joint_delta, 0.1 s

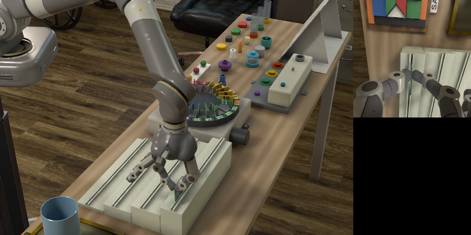R joints 10 63 -46 76 -112 -72 -23, 593 -397 168, 1 0 -100, -94 35 0, 0, tips 0 -12 175, 30 115 165, 0 8 177, -30 114 166. Torso joints 940. Base. Camera 678 -1537 1104, -6 84 -54, 100 7 0

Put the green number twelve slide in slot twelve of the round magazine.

R452475495530484503483500t500510496i500492505m500485492r500492505 B500500500
